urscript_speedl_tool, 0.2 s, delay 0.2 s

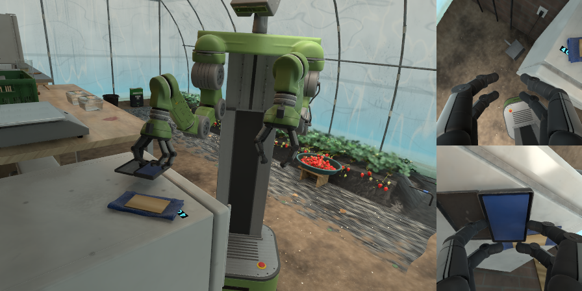R -191 384 801, -12 94 -32, 93 0 -36, 64, tips 18 -44 147, 18 36 136, -18 18 129, -18 -18 130. L 171 295 695, -11 94 -32, -94 0 33, 36, tips 18 26 147, 18 -26 146, -18 -26 147, -18 26 147. Camera 453, 2 35 94, 100 -6 0

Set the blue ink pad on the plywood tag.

speedl(in_tool([-0.119, 0.104, 0.038, -0.05, 0.00, -0.13]), a=5) # right
rq_move(156) # right
set_thumb([0.000, 0.000, 0.000]) # right
set_index([0.000, 0.000, 0.000]) # right
set_middle([0.000, 0.000, 0.000]) # right
set_ring([0.000, 0.000, 0.000]) # right
speedl(in_tool([0.000, 0.000, 0.000, 0.00, 0.00, 0.00]), a=5) # left
rq_move(182) # left
set_thumb([0.000, 0.000, 0.000]) # left
set_index([0.000, 0.000, 0.000]) # left
set_middle([0.000, 0.000, 0.000]) # left
set_ring([0.000, 0.000, 0.000]) # left
